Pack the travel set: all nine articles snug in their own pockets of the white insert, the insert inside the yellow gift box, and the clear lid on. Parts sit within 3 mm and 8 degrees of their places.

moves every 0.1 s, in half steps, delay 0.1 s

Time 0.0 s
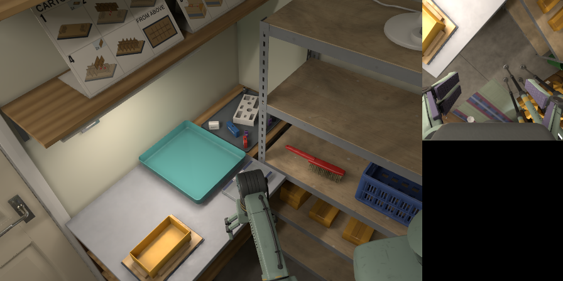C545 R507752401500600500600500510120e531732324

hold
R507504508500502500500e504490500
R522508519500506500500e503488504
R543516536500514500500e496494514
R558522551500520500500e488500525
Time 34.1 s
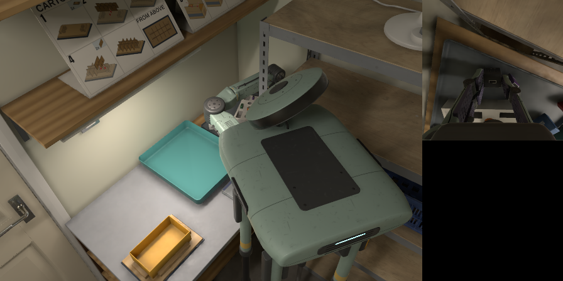C545 R550808601500600501468501405035e478750546

hold
R500482500e503484499
R500460500e504472497
R500440500
R497436501
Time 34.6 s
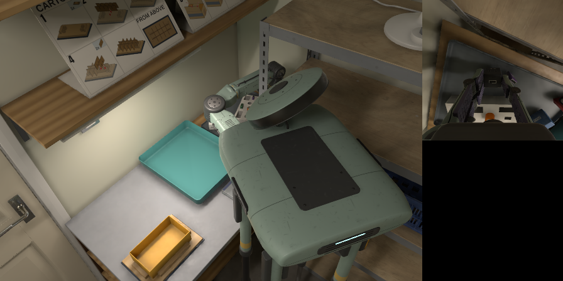C545 R550802601500600501468501405035e479747545

R484450510
R466472521
R441486536
R426492549e486498491
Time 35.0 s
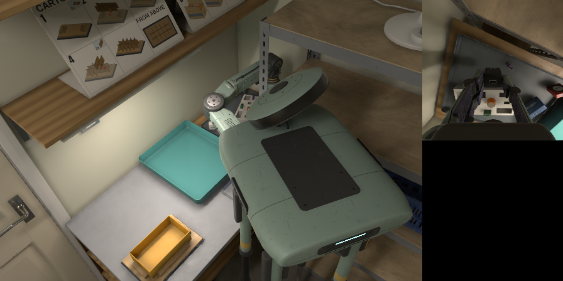C545 R545793604500600500467501405035e479743544

R419494559500502500500e492496494
R420496571e502502501
R430500578e518506513
R440502585501502503500e537504524
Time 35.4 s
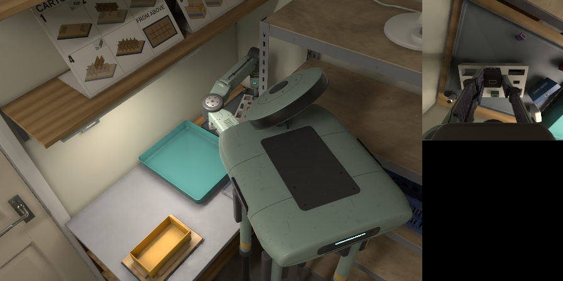C545 R528792618501600500467500406035e477744543

R456502585e554504532
R472504578e562506533
R484504561
R494504541504502502500
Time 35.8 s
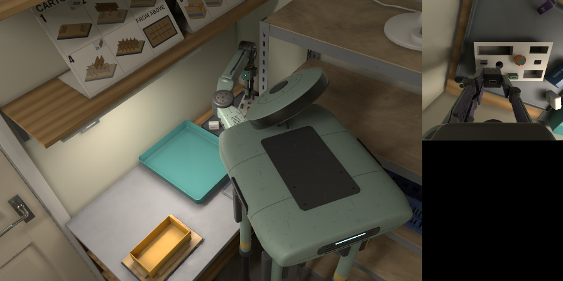C545 R519793634500600499466499406035e488745550

R498504523
R502504510
R503502504
R502502501
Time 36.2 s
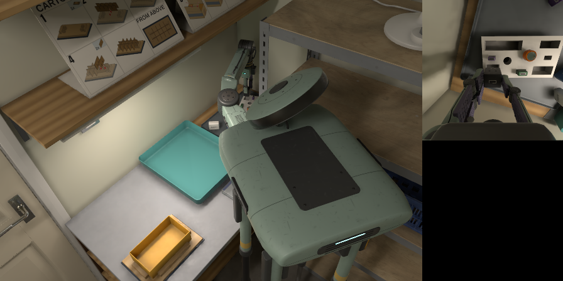C545 R519793639500600501465500406035e494746553

hold
hold
hold
R500510500
R497522501
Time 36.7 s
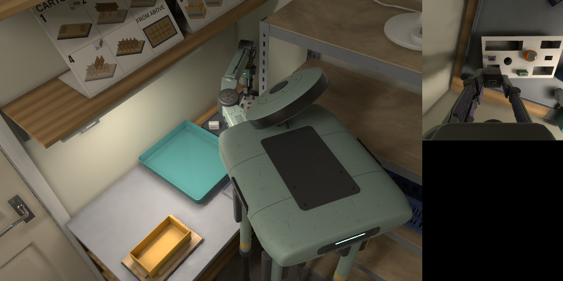C545 R519794639500600501465501406035e494746553

R497526501
R500524500
R500520500
R500518500
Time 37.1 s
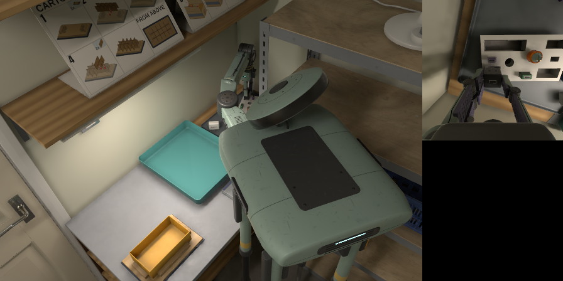C545 R519799639500600501465500406035e493749553

R500520500
R500524500
R500528500
R500526500e497506501
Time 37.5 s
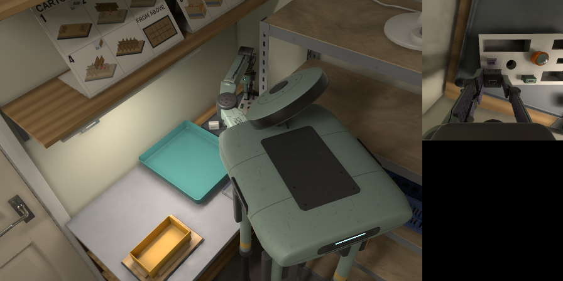C545 R519804639500600501465500406035e492751553

R498516499
hold
hold
hold
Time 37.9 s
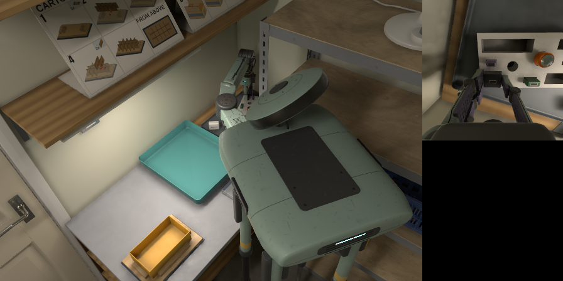C545 R519806639500600501465501406035e491752553

R500502500500500500510
R500502500500500500506
hold
hold
R502488501
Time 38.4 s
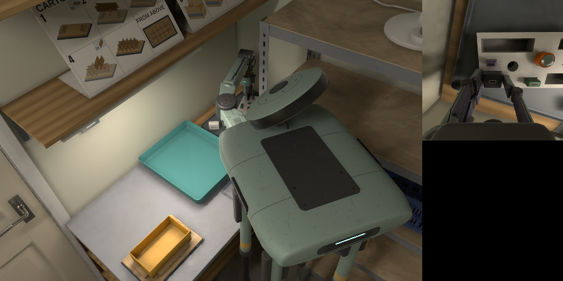C545 R518807639500600501465501406041e491752553

R502470501
R494462493500498500495
R481472480500496500500
R462486464498492499500
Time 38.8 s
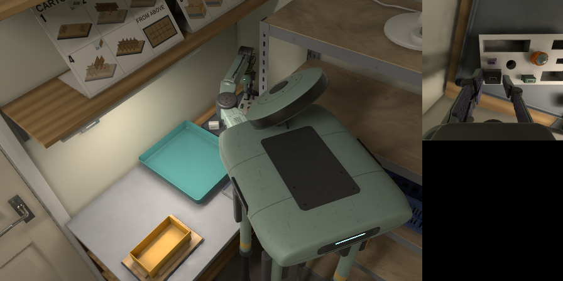C545 R518801638500600501465501406038e491750552

R447492448498488499500e424490455
R438494435500486500500e414490448
R434496429500486500500e415492442
R434498429498486499500e423496439
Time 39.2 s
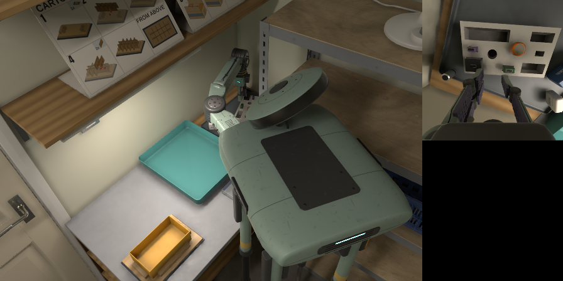C545 R508799628500600501473501404036e476748544

R431500430498486499500e427498435
R431502430498486499500e434498434
R433502431498486499500
R435502432498486499500
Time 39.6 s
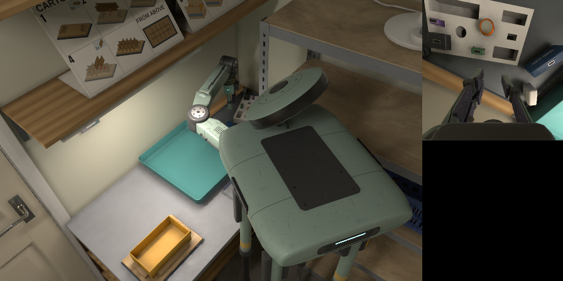C545 R494799613500600501483501402036e460747529

R435504432498486499500
R435506432498486499500e454498428
R440504439498486499500
R453502454498490499500
